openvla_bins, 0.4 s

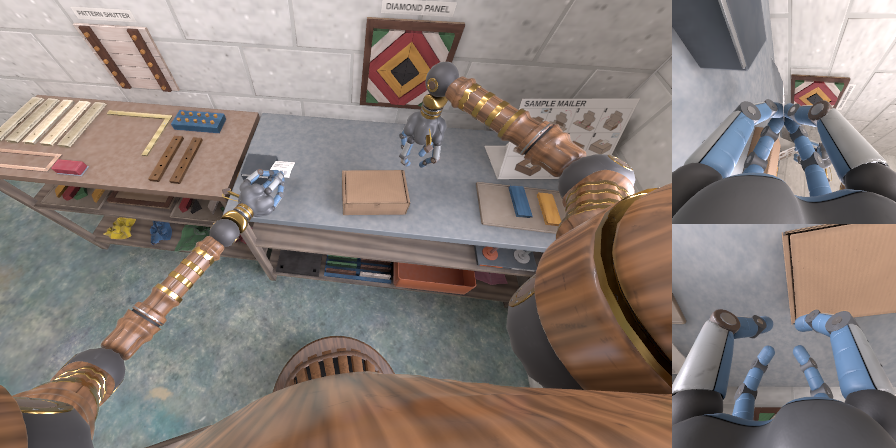R 278 -236 951, 0 50 86, -62 -68 40, 49, tips 0 -35 179, 35 0 179, 0 34 179, -35 0 178. L -207 -170 961, 43 -70 58, -60 -70 -39, 1, tips 0 11 178, 11 0 178, 0 -10 178, -11 0 178. Base. Camera 1693, 0 -50 -86

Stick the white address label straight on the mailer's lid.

128 128 128 128 128 128 65 128 128 128 128 128 128 128 128 128 128 128 128 197 126 113 117 124 123 0 128 128 128 128 128 128 128 128 128 128 128 128 128 128 128
